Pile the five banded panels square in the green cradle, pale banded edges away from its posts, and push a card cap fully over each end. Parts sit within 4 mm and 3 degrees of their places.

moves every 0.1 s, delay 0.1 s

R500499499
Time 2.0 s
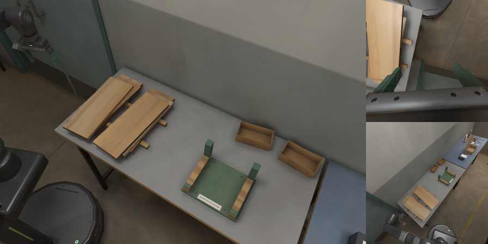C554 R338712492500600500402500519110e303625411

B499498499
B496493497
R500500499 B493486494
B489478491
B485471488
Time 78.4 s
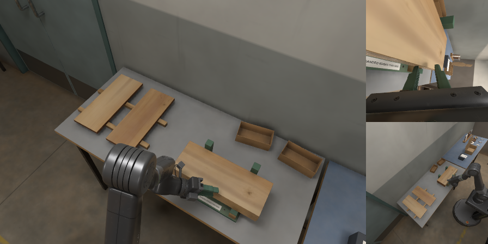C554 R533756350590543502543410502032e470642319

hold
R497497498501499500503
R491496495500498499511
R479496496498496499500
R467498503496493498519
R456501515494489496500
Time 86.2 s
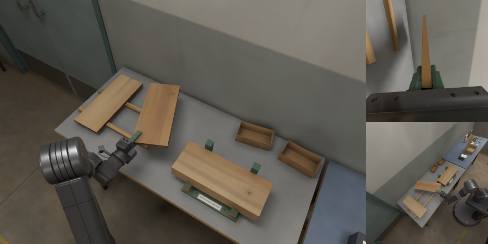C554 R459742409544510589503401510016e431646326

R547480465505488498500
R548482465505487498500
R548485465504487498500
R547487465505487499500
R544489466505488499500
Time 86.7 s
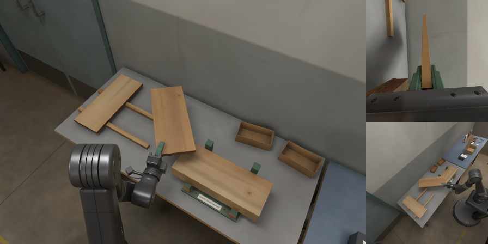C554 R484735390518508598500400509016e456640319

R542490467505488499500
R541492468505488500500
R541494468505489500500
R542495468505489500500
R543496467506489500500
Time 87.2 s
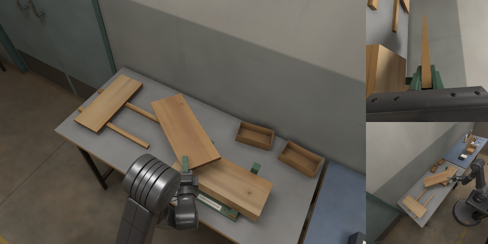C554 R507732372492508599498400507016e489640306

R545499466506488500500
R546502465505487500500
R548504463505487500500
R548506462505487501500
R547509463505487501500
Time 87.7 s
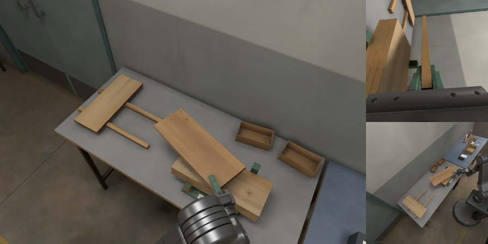C554 R532735352465506594497400505016e517649284

R547511464506487501500
R545511465506488502500
R540510469505490502500
R533508475504492501500
R523505484504494501500
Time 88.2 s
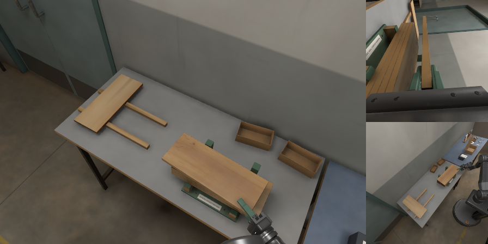C554 R555742333443504582496400503016e536666272

R513502492504497502500
R504499498
hold
R499496501505500503500
R499497501505499504500
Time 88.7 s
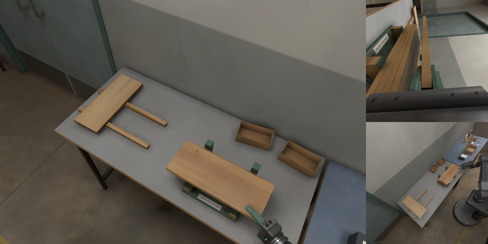C554 R558743331441504581496400502016e538669270

R499498501504499504500
R498497500503500504500
hold
R499496500504500503500
R499497500
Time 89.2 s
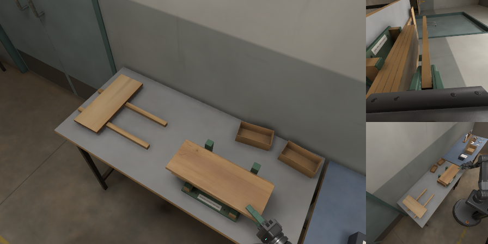C554 R558743331441501581499400501016e539670271

hold
hold
hold
R497496501
R497496501504500503500
hold
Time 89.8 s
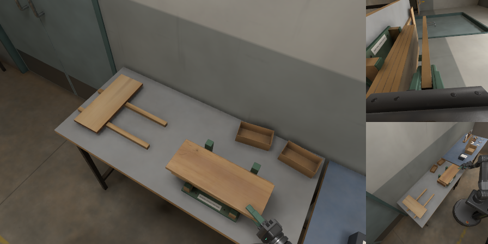C554 R558743332441501581499400500016e539671271

hold
hold
R499505499503499502500
R499515498
R500521498503499503500
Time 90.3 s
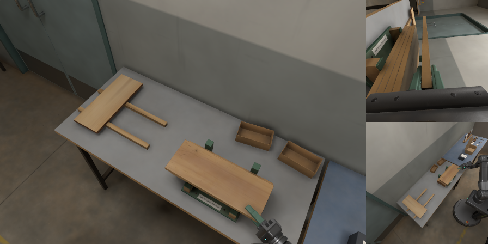C554 R558747331440501580499400500016e541674271

R500520498
R499515499
R498509499
R498505500
R499503500500500500516
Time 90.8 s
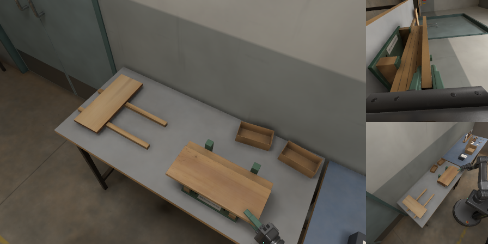C554 R559756331440500580500400500016e545680271

hold
hold
hold
hold
hold
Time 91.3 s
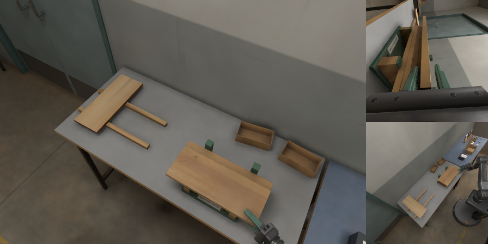C554 R559756331440500580500400501032e545680271

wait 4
R499500499
hold
hold
hold
R493499492
R487499484
R478498480499501499500
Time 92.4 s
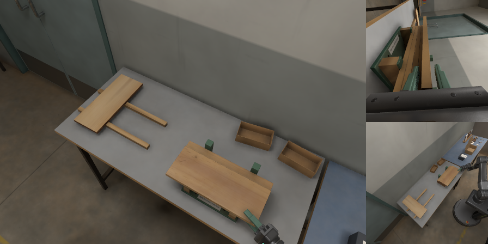C554 R558756330440501580500400501032e545680270

R469497484496502497500
R460495501492504494500
R454493518488506492500
R451493527485507491500
R453493527484508491500
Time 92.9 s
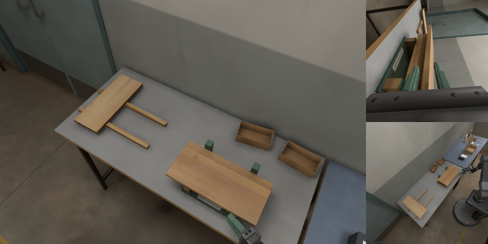C554 R540755327445514583493401512032e535664268

R458494525484508491500
R464495522486507491500
R478497519491505494500
R493499516496502497500
R504501515
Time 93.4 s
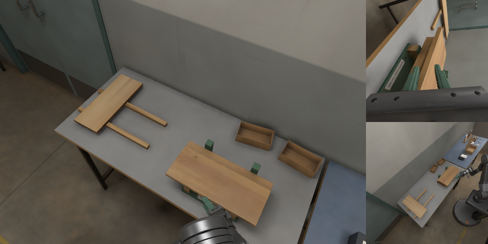C554 R520752341461543582481410539032e511643280

R509500516
R510500518500500500500
R511500520
R509500518
R508499514
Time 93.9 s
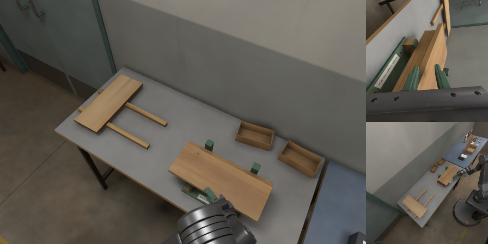C554 R525752350461544581481410539032e512646285

R505499510
R503499507
hold
hold
R501500502
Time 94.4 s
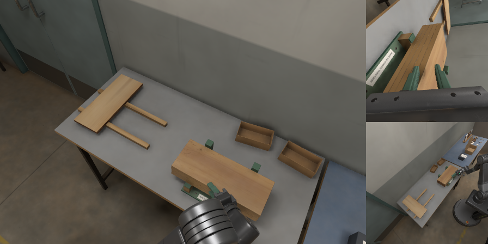C554 R527752354461544581481410540032e513647287

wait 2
R499498499
R497495496
R494489492
R492483490
R492479490
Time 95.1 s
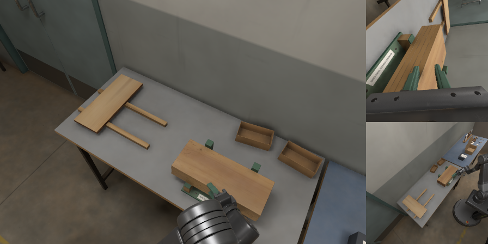C554 R526749352461543581481410539032e509643284

R494478492
R497481496
R498487499
R499493500
hold
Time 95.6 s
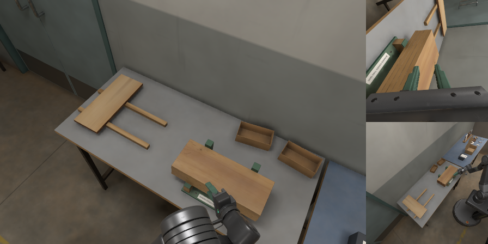C554 R524740349461544581481410539032e503638280

hold
hold
B503502500
B513509500
B525519500
B536528500
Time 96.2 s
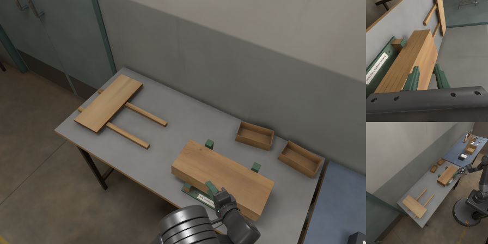C554 R524739352461543582481410539032e502638287

B542532500
B542532500
B537528500
B527521500
B515512500
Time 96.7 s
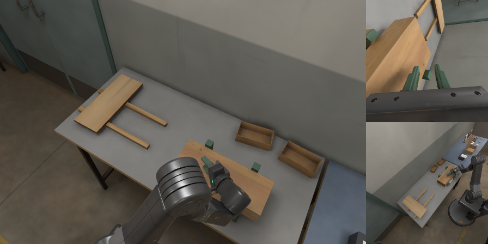C554 R521740380461544581481410539032e499638312

hold
hold
hold
hold
hold
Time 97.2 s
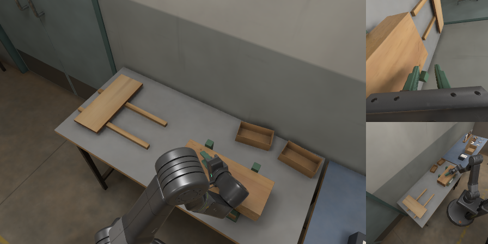C554 R521740382461543581481410539032e499638313

hold
hold
R500489501503504500512
R501477502507509501527
R503459504513515502500
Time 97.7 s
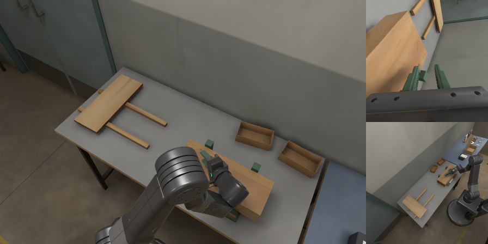C554 R521737383465541584483409537034e496636312

R506444507518521503532
R509437510522524504500
R512437513525526506519
R516447517526527508500
R520460519526527511515
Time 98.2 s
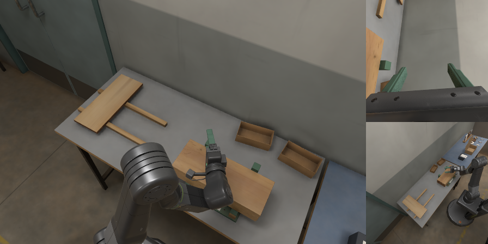C554 R526707388502504600500400504095e477629313

R525478523524526513500
R528494526522526515500
R530506530522527515500
R531512532522528515500
R531518532522529516500
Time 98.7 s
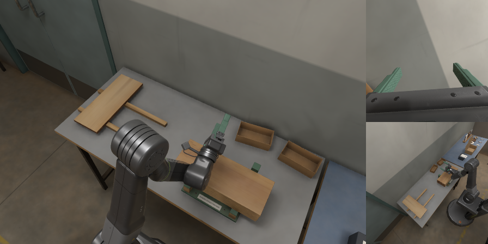C554 R541700401552470580515411457110e476636338

R531523530523529516500
R529530529523528516500
R528536529523527516500
R527544528523526517500
R525550526523525518500
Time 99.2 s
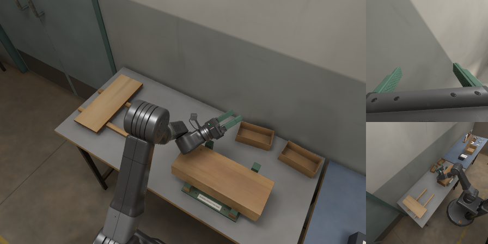C554 R558716418591468528504442419110e477655366

R523554524523523518500
R522556523523521518500
R521558523523519519500
R519558523522517519500
R518556522522515518500
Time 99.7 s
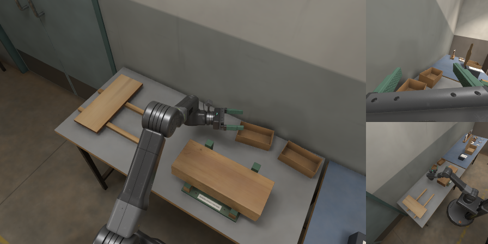C554 R570746431598500480480479404110e485682383

R516553521520513516500
R512540516516510512500
R508526510511506508500
R503511504506503504500
hold
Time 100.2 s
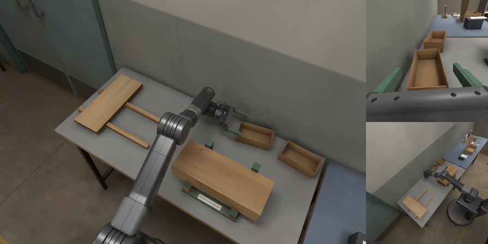C554 R577768440589529466464499407110e492699387

R500499499
hold
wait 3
R500499498
hold
hold
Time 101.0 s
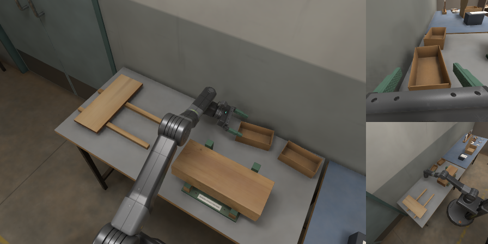C554 R577769440589530466464501407110e493700387

hold
R503505497500500501497
R507512495
R511519494
R512522494
R510518495500499500497
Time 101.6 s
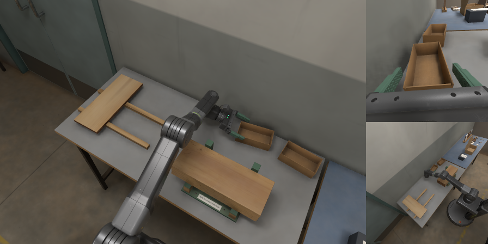C554 R581777438588531465464500407107e496705387

R506510497
R503504498500500500497
hold
R500499499500500500497
hold
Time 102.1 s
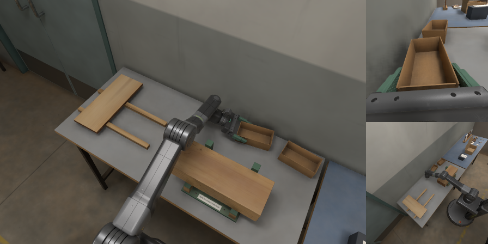C554 R583780438589531466464500407098e497708387

R499499499500500500497
hold
R499499499500500500497
hold
R500499500500500500497
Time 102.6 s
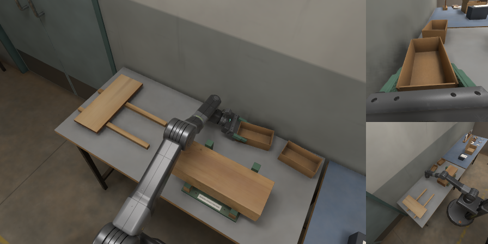C554 R583780438589531466464500407093e497708387

hold
hold
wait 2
R499492499
R499483498
R498468495
